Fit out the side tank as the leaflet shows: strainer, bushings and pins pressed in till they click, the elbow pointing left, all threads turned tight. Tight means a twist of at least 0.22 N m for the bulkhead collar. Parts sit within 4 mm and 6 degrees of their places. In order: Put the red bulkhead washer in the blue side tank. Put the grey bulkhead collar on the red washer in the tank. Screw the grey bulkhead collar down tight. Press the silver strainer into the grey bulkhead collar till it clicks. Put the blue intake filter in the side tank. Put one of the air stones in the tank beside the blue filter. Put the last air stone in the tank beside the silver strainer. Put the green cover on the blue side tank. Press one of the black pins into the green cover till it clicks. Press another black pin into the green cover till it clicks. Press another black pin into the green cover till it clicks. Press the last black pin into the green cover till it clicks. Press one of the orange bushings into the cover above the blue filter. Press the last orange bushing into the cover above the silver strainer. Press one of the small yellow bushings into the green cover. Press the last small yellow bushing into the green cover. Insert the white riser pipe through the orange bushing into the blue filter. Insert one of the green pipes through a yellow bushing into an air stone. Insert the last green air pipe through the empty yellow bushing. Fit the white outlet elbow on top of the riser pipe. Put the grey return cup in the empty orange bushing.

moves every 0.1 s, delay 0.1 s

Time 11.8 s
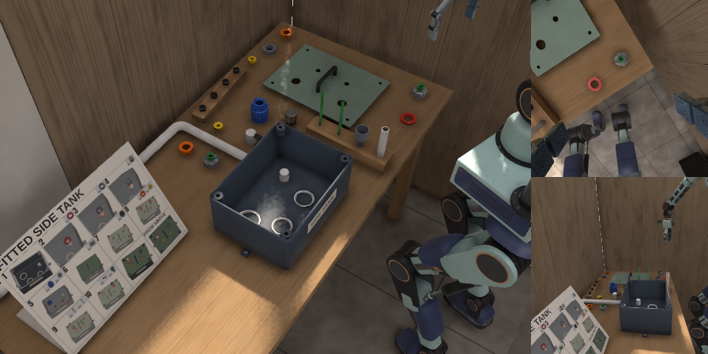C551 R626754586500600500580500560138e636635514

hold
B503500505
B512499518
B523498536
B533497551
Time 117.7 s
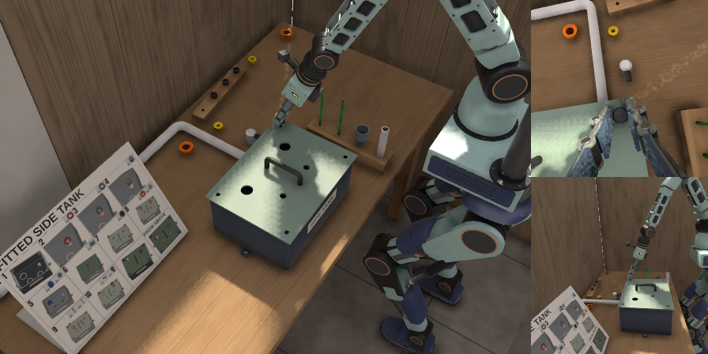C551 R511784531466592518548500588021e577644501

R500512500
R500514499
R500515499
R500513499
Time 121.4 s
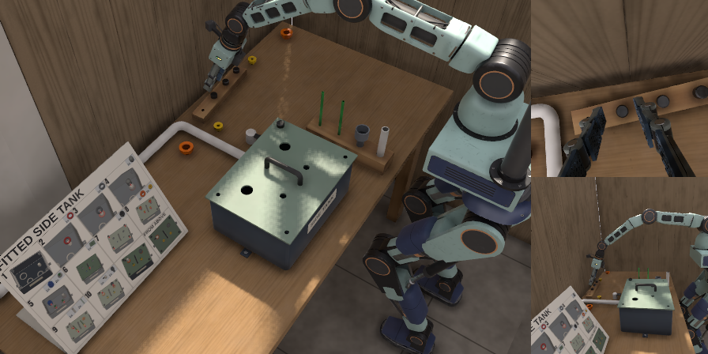C551 R460806592466592518548501588044e553702544

R499500499
hold
R500502500500500500492
R500508500
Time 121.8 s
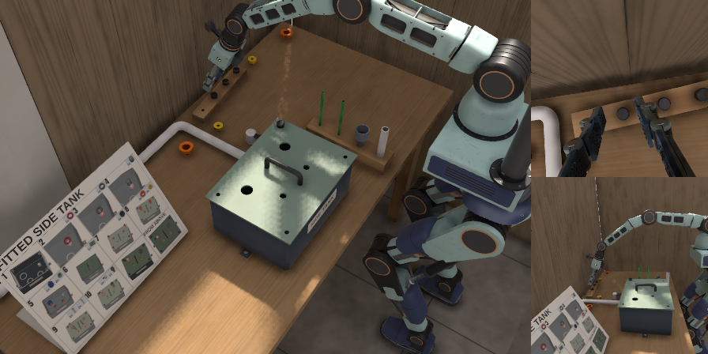C551 R460806592465592518548501588044e553701544

R500516500
R500520500
R500520500
R500517500
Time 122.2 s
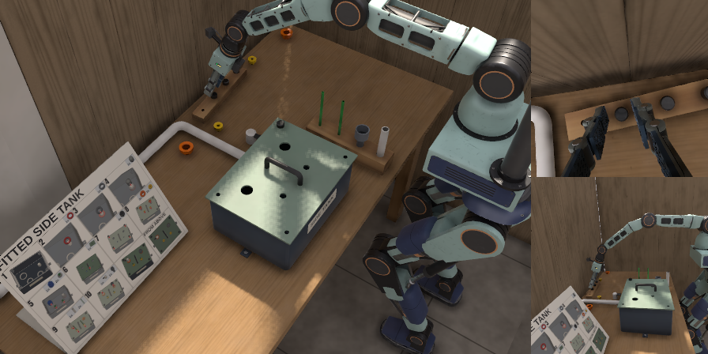C551 R460814592466592518548501588036e553708544

R500513500
R499507500
hold
R500500500
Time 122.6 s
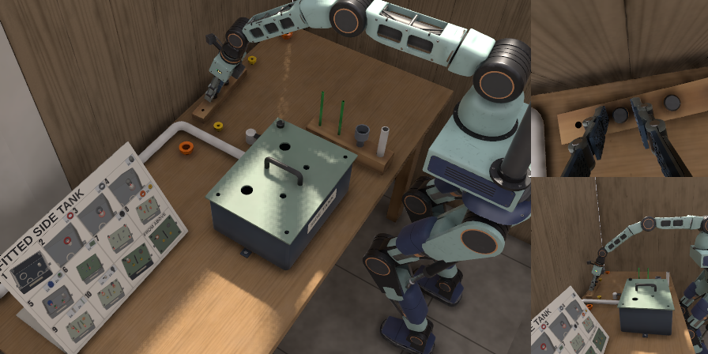C551 R460818592466592518548501588036e552711544

R500499500500500500464
hold
R500500500
hold
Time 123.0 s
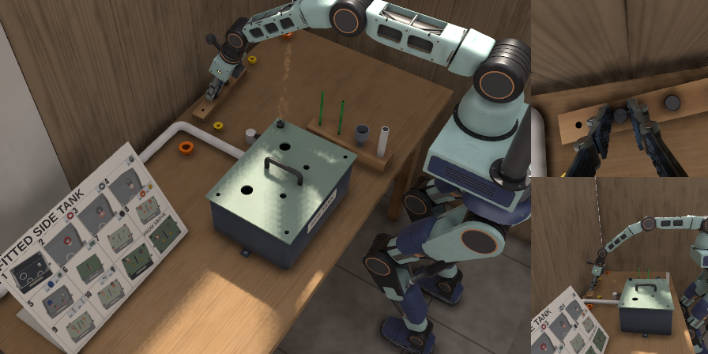C551 R460818592466592518548501588021e552711544

hold
hold
hold
hold
R500488500
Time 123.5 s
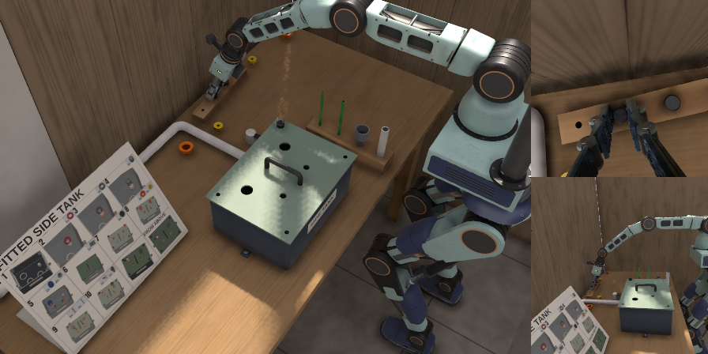C551 R460818592466592518548501588021e552711544

R500476500
R501471500
R503476498
R509478491500502500500
